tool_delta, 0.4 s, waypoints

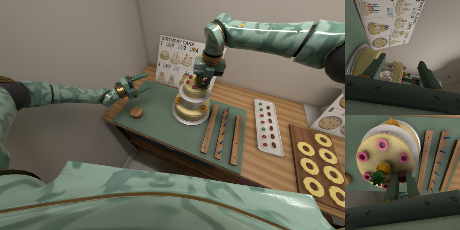R 140 370 395, 0 100 0, 99 0 -14, 17. L -138 419 478, 85 -1 53, -1 -100 0, 72. Base. Camera 614, 0 84 54, 100 0 0

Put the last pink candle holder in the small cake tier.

R501500501500500500515 L500500500 B500500500
